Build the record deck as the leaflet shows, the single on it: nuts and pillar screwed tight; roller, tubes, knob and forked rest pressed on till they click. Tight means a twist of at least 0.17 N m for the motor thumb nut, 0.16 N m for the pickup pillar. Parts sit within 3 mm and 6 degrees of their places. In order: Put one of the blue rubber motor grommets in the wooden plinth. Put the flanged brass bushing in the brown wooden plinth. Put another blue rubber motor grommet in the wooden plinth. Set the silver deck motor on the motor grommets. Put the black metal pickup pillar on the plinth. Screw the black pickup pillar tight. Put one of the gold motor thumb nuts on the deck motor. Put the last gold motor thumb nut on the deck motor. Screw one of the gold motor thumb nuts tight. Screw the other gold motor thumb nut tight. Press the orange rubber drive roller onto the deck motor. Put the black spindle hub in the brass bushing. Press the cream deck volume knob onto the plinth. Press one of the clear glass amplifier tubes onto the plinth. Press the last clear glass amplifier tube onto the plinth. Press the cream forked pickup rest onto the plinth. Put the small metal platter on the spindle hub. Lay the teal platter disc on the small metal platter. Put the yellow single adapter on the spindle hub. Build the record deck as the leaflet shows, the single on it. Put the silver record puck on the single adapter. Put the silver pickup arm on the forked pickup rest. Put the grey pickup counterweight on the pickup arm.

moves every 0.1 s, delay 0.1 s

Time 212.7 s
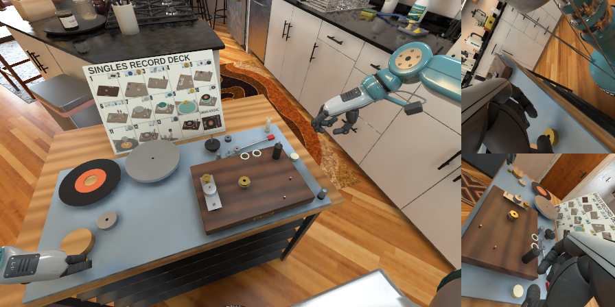C549 R566593354500600500401500513010t517529606i518564608m506543574e619543290 L410625277496597525401500486018t517476606i517430608m506457574e369553201 E482549

hold
hold
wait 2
R499500499
hold
hold
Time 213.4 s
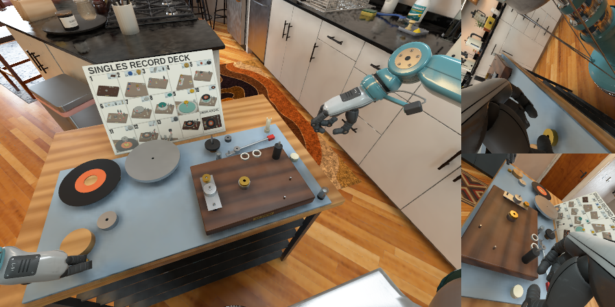C549 R566593354500600500401500513010t517529606i518564608m506543574e619543290 L410625278496597525401500486018t517476606i517430608m506457574e369553201 E482549

hold
L500509500
L500518500e501506504
L500521500
L500517502
L499511505
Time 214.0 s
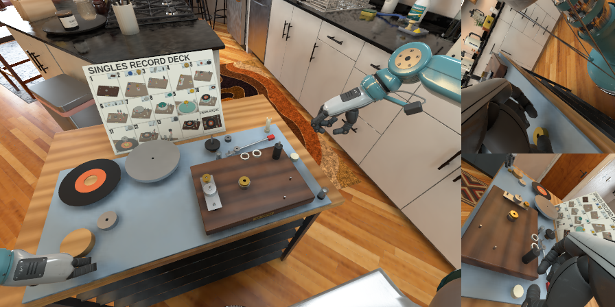C549 R566593354500600500401500513010t517529606i518564608m506543574e619543290 L410632278496597525401500486018t517476606i517430608m506457574e370557203 E482549

L499504510t500497500i500503500
L498501512t501495500i501505500
L498501510
L499500506i500504500
Li500504501
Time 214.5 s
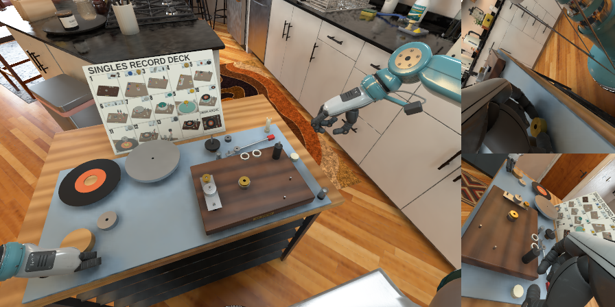C549 R566593354500600500401500513010t517529606i518564608m506543574e619543290 L409634282496597525401500486012t517472606i518434607m506457574e371560206 E482549

Lt500502500i500501500
Lt500498498i501503498m500500498
Lt500494497i501506496m500500497
Li501505498m500500497
Lt500496499i500504499m500500497
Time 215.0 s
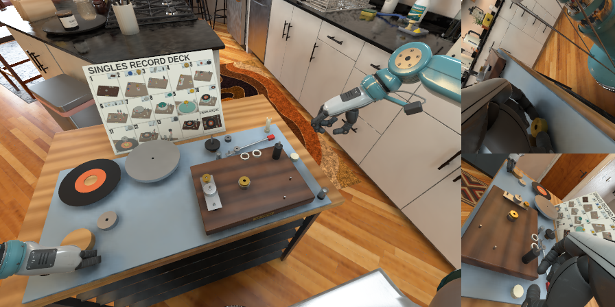C549 R566592354500600500401500513010t517529606i518564608m506543574e619543290 L409634283496597525401500486010t518472606i518436607m506456572e371561207 E482549

L502500497i501505499m500500497
L504499493m500500497
L505499491m500500497
L505500493t500496498m500500497
L503500496i501506497m500500497
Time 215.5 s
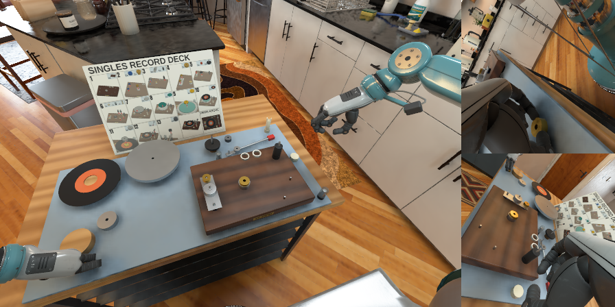C549 R566592354500600500401500513010t517529606i518564608m506543574e619543290 L411634280496597525401500486010t518471606i518436608m506456567e371559205 E482549

Lm500500497
Lm500499498
Lm500499498
L501499501t500495498i501507497m500499499
L505494502501498500500
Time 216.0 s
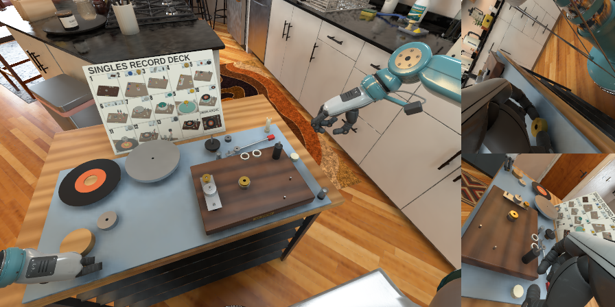C549 R566592354500600500401500513010t517529606i518564608m506543574e619543290 L411633279496597525401500486011t517471607i518436608m506455563e371559204 E482549

L511488505501496500500
L521484510500493500500
L532483515500490500500t500494497
L541483518500487500500
L545482521500485499500
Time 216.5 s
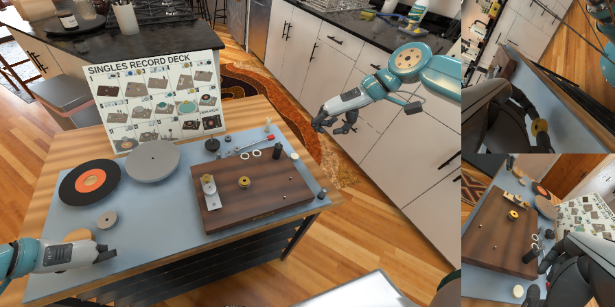C549 R566593354500600500401500513010t517529606i518564608m506543574e619543290 L422627284493596525403500474011t517471607i518436608m506455563e371560207 E482549

L548483522500485499500i501508496
L548484522500484500500
L548485522500483500500
L548486523501483500500t501493497
L548487523501484500500i502509496
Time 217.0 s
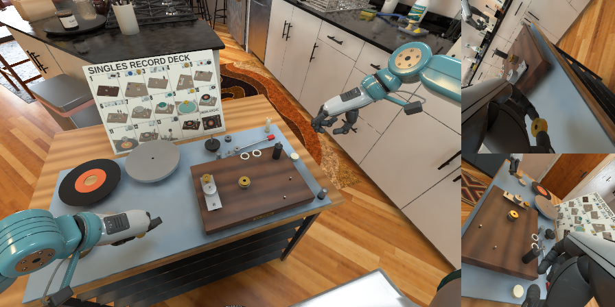C549 R566592354500600500401500513010t517529606i518564608m506543574e619543290 L450618297485597521417500445011t517471607i518436608m506455563e384580227 E482549

L549487523501484500500
L549487523500484500500
L549488522500484500500
L548490522501484500500
L545492521501485500500
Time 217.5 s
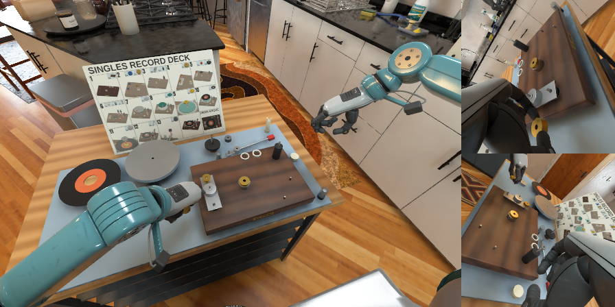C549 R566592354500600500401500513010t517529606i518564608m506543574e619543290 L476611309480597516437500422011t518471607i518436608m506455563e412592250 E482549

L535497516501489500500
L523503510500493500500
L511511505
L504515502
L500511500501500500500
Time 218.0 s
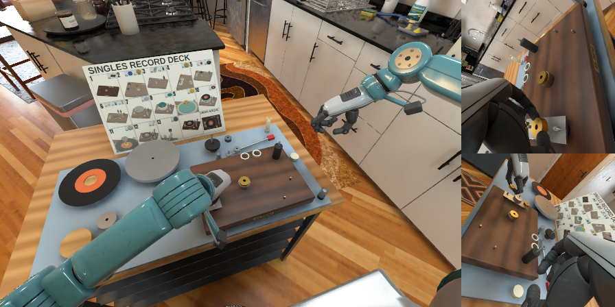C549 R566593354500600500401500513010t517529606i518564608m506543574e619543290 L487614315478597513447499415011t518471607i518436608m506455563e425593255 E482549

hold
hold
hold
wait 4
L500502499500500501500
L501503499501500502500
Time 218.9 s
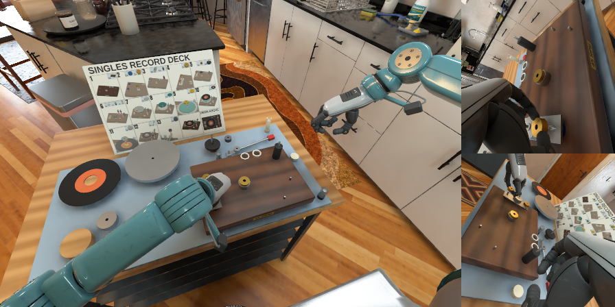C549 R566593354500600500401500513010t517529606i518564608m506543574e619543290 L487615314478596514447500415011t518471607i518436608m506455563e425594255 E482549

L502503499501500503500
L502503499
L501503499
L500504499e498499501
L499505500
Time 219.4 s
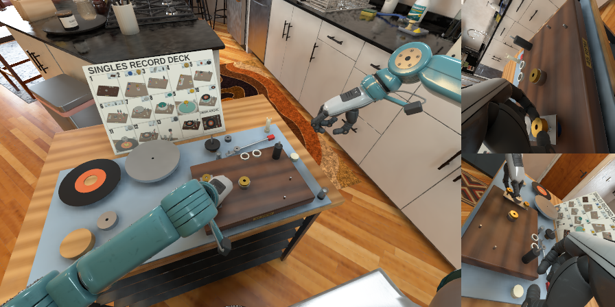C549 R566592354500600500401500513010t517529606i518564608m506543574e619543290 L487617314475596515447499415011t518471607i518436608m506455563e426594255 E482549

L500505501
L500503500
hold
hold
hold
L500502500
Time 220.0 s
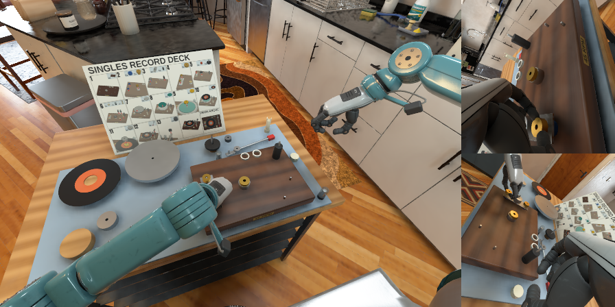C549 R566592354500600500401500513010t517529606i518564608m506543574e619543290 L487619314475596515447499415011t518471607i518436608m506455563e425594254 E482549

L500504500500501500500
L500503500500506500500
L500501499500511501500
L500501499500516500500
L500502499500518500500
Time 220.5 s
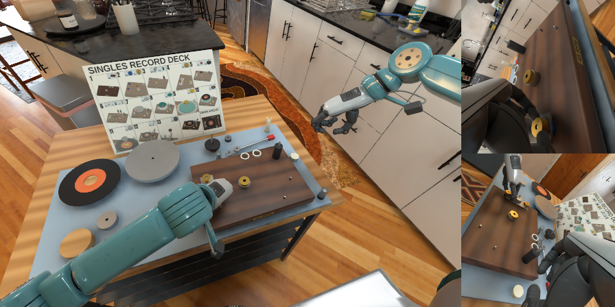C549 R566592354500600500401500513010t517529606i518564608m506543574e619543290 L487619314477595519435499424010t518471607i518436608m506455563e421593254 E482549

L499502499500519500500
L499502499499520500500
L499502499499520500500
L499502499500519500500
L499502499500519501500
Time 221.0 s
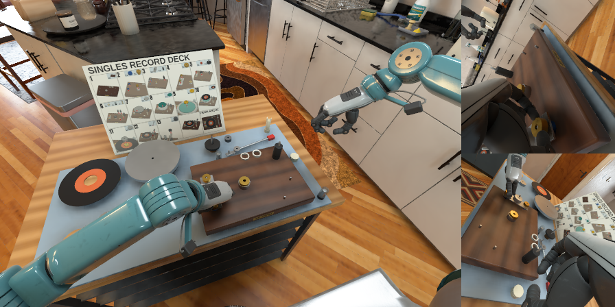C549 R566592354500600500401500513010t517529606i518564608m506543574e619543290 L488619314485595526413500451010t518471607i518436608m506455563e413588256 E482549

L499502499499519501500
L499502499499517500500
L499502499499514500500t500495498i501507497
L499502499500510500500t500498499i500502499
L499502499500506500500t500501500i500499500
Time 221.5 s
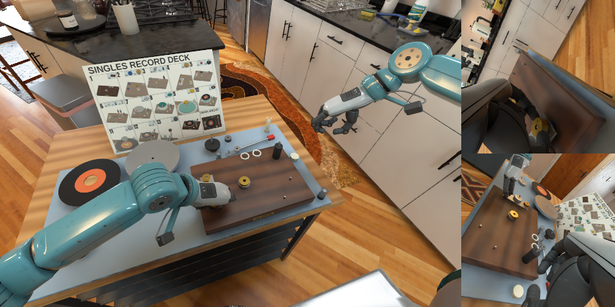C549 R566592354500600500401500513010t517529606i518564608m506543574e619543290 L488619314493595529403500477011t518471607i518436608m506455563e409583258 E482549

Lt500502500i500499500
Lt500503500i500498500
Lt500503500i500498500
Lt500503500i500496500
hold
